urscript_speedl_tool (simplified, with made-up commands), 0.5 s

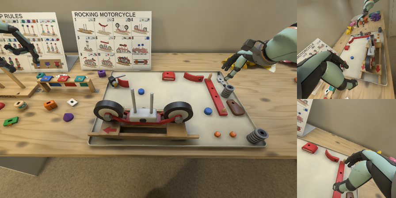R 285 277 371, -31 95 8, 32 3 95, 57, tips 13 5 104, 18 74 105, 3 74 106. L -297 165 256, 24 94 -25, -71 0 -70, 22, tips 13 -15 104, 12 -63 105, 6 -36 62. Base. Head 0 31. Camera 451, 0 75 66, 100 0 0

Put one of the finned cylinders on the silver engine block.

right: speedl(in_tool([-0.158, 0.117, 0.084, -0.07, -0.10, 0.12]), a=5)
right: rq_move(76)
right: set_thumb([0.000, 0.000, 0.000])
right: set_index([0.000, 0.000, 0.000])
right: set_middle([0.000, 0.000, 0.000])
left: speedl(in_tool([0.001, 0.000, 0.000, 0.00, 0.00, 0.00]), a=5)
left: rq_move(183)
left: set_thumb([0.000, 0.000, 0.000])
left: set_index([0.000, 0.000, 0.000])
left: set_middle([0.000, 0.000, 0.000])
set_base([0.000, 0.000, 0.000])
set_head([0.00, 0.00])
